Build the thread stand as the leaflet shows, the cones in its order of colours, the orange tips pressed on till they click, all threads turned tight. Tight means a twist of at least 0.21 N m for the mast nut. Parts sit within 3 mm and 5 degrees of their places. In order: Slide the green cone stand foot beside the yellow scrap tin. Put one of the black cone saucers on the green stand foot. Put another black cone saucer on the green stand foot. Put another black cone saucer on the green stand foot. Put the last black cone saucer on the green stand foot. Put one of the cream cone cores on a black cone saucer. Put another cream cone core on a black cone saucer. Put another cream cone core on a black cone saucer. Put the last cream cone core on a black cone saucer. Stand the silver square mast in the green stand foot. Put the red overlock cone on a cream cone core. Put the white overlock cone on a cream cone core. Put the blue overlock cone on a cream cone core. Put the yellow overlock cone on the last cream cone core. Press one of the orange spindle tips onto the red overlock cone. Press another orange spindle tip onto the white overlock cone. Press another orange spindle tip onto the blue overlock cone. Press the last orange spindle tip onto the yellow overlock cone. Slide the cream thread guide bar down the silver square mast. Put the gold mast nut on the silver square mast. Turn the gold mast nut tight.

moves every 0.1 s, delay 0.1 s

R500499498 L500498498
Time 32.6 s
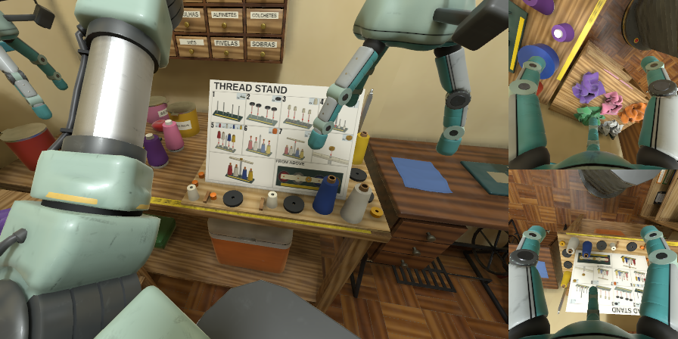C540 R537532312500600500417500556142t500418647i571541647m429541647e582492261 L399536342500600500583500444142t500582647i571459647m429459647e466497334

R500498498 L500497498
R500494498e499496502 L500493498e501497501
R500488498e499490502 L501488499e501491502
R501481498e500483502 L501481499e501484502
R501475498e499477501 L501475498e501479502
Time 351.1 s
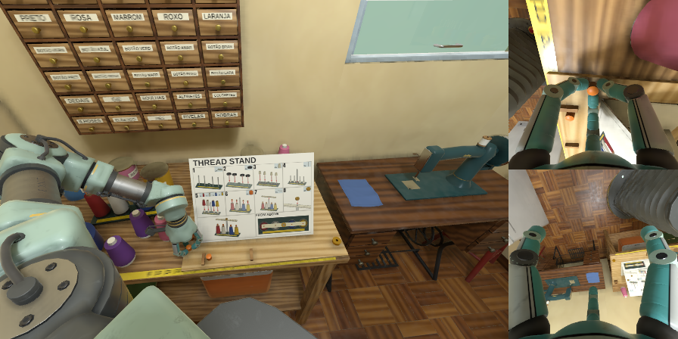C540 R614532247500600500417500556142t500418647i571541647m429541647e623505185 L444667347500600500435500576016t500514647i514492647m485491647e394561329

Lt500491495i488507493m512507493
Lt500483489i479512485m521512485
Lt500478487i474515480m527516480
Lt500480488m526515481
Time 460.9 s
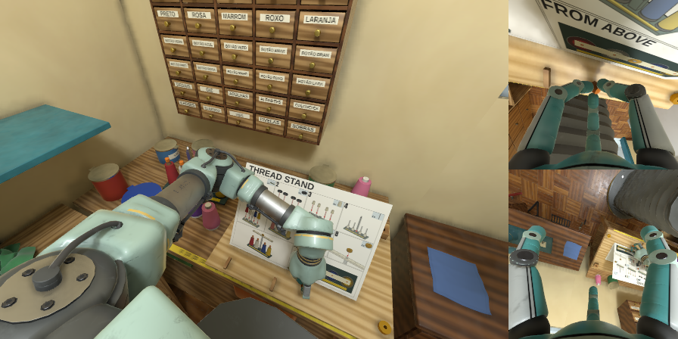C540 R614533247500600500417500556142t500418647i571541647m429541647e622505184 L536659314508600497592494539012t500515646i507496645m485491646e471584350

L498504497493485487500
L498504497493485487500
L498504497493485487500
L498504497494485487500
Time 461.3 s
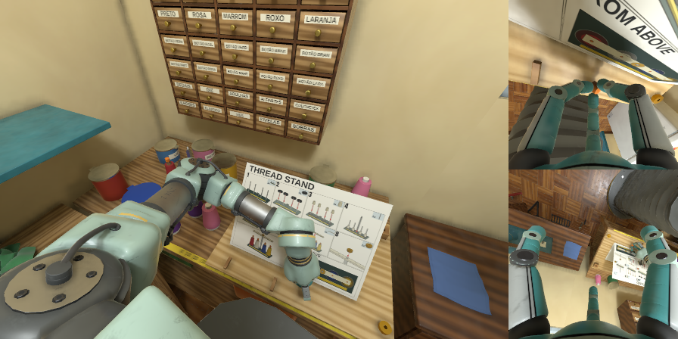C540 R614532247500600500417500556142t500418647i571541647m429541647e622505184 L536661313523597492583485554012t500515646i507496645m485491646e460591348

L497504497494485487500
L498504497494486488500
L498504497494488489500
L498503498496490491500
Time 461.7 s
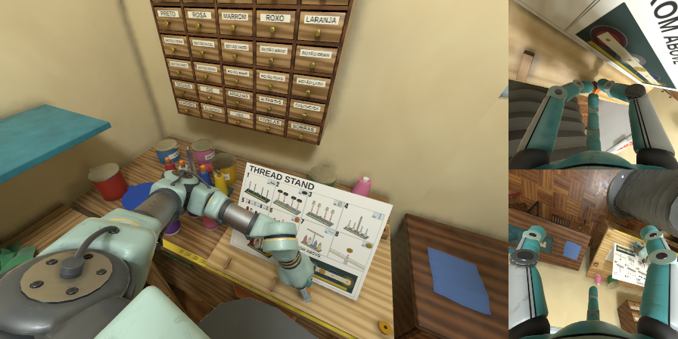C540 R614533247500600500417500556142t500418647i571541647m429541647e622505184 L536662312538592490570479568012t500515646i507496645m485491646e450598344

L498501498
L499500498499497497500
hold
L499499499
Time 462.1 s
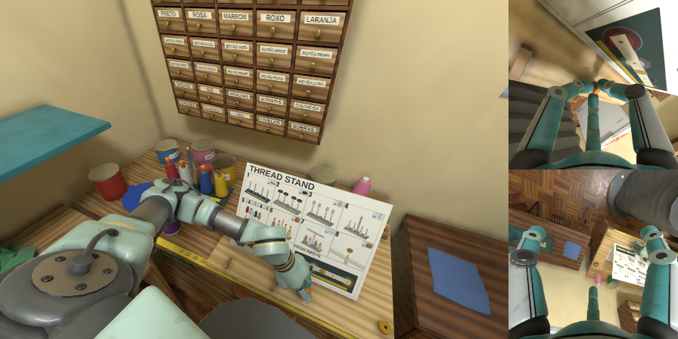C540 R614532247500600500417500556142t500418647i571541647m429541647e622505184 L536663312545589490562476575012t500515646i507496645m485491646e444601341

hold
hold
L499500499m504502498
L499502499
L499505500
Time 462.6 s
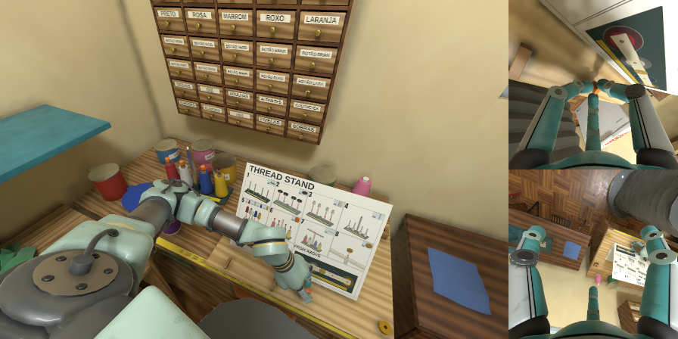C540 R614533247500600500417500556142t500418647i571541647m429541647e622505184 L536663312546588490562476575012t500515646i507496645m485491646e444602341

L499506499
L499507499
L499507499
L499507500
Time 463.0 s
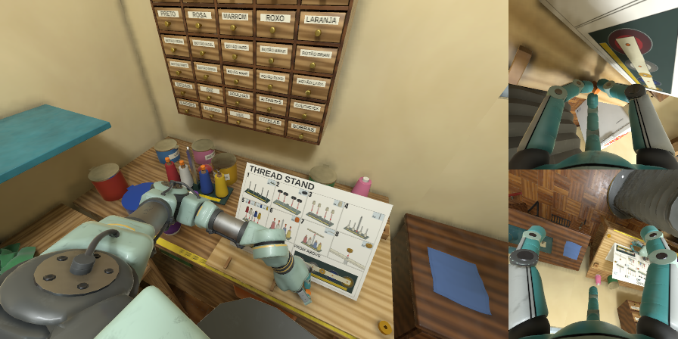C540 R614533247500600500417500556142t500418647i571541647m429541647e622505184 L536665311546588490562476575012t500515646i508496645m486491646e444603341

L499506500
L499499499i499500500m502503499
L499498499
hold
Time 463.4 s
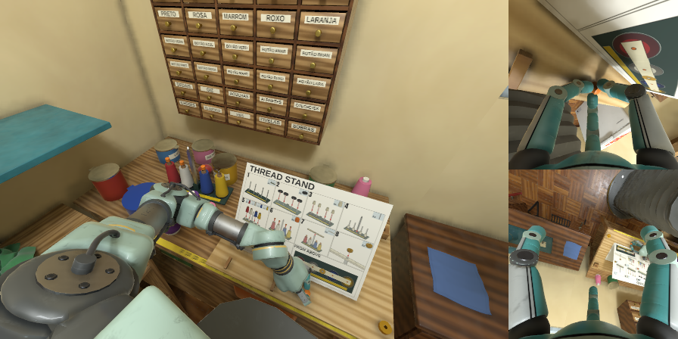C540 R614532247500600500417500556142t500418647i571541647m429541647e623505185 L536667312546588490562476575011t500515646i507496645m486491646e444603340

hold
hold
hold
hold
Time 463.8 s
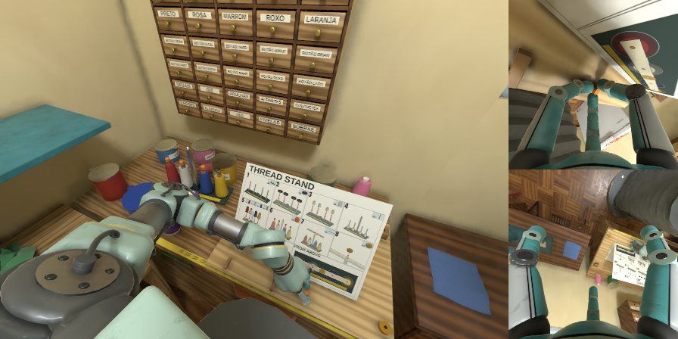C540 R614533247500600500417500556142t500418647i571541647m429541647e622505184 L536666311546588490562476575011t500515646i507496645m485491646e444603340

Lt500499499m501502499
L500499500t500501500m500499500
Lt500502500i502499500m499499500
Lt500503500i503498500m497498500
Lt500504500i505497500m496498500
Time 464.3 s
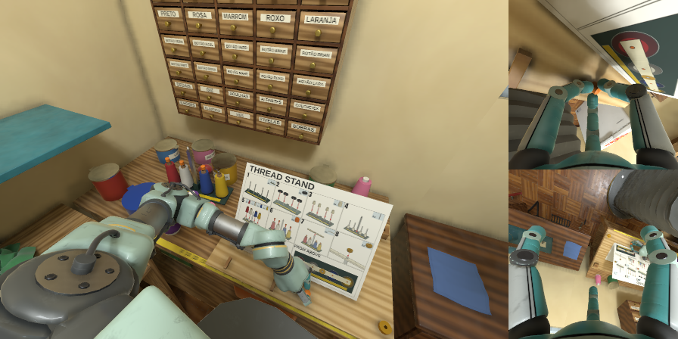C540 R614532247500600500417500556142t500418647i571541647m429541647e622505184 L536666312546588490562476575013t500517646i507496645m485490646e444603340

Lt500506500i510494501m494497500
Li510495501m497499500
Li508496501
Li505497501
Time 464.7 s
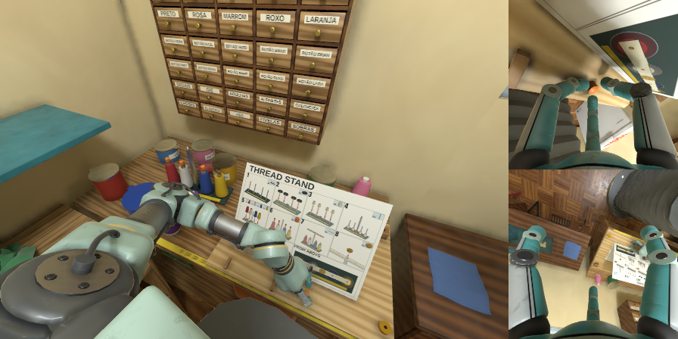C540 R614533247500600500417500556142t500418647i571541647m429541647e622505184 L536666312546588490562476575026t500522646i515491645m480487646e444603340

Li504497502
Li505497502
hold
Li506497503
Li506496503
Li507496503
Li507496503
L497499499i508495503
L495493500
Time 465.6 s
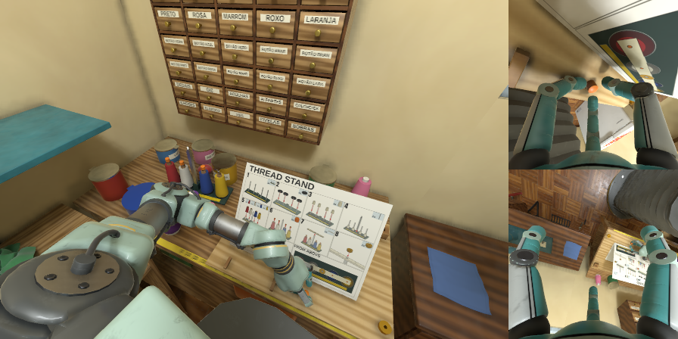C540 R614533247500600500417500556142t500418647i571541647m429541647e622505185 L536666312546588490562476575029t500523646i518490646m480488646e444603340

L493486500499499500500i509495503
L492480501
L493478501i501500500
L495483500i496502498
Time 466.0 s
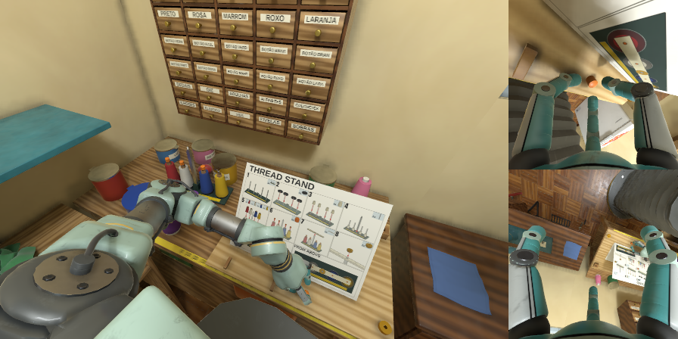C540 R614533247500600500417500556142t500418647i571541647m429541647e622505184 L535662312546588490561477575035t500523646i526485649m480488646e442602341

Li495503498
hold
L499498500i497501499
hold
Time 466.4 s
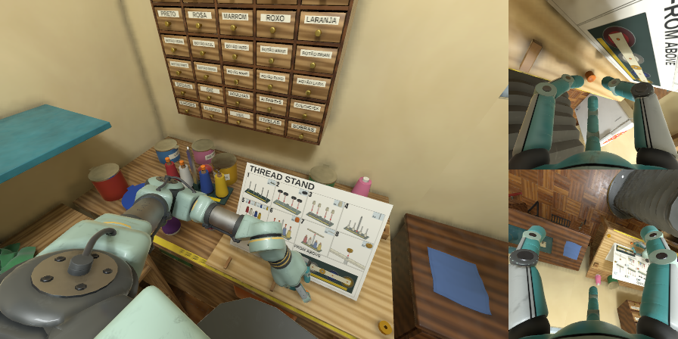C540 R614533247500600500417500556142t500418647i571541647m429541647e622505184 L534659312546588490561477576032t500523646i521488647m480488646e441600342

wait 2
L499491499501501502500
L499484499502502505500
L501477499503503509500
L502475498504504514500
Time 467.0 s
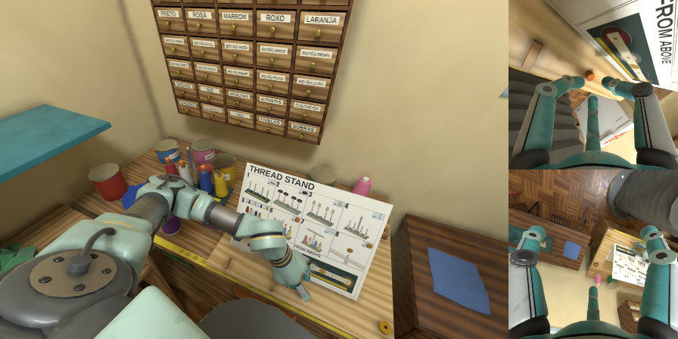C540 R614532247500600500417500556142t500418647i571541647m429541647e622505184 L534657312544589490562477575031t500523646i520488646m480488646e443598343

L506479497505505517500
L510487496506505519500
L511499496506505520500
L510510496506505520500
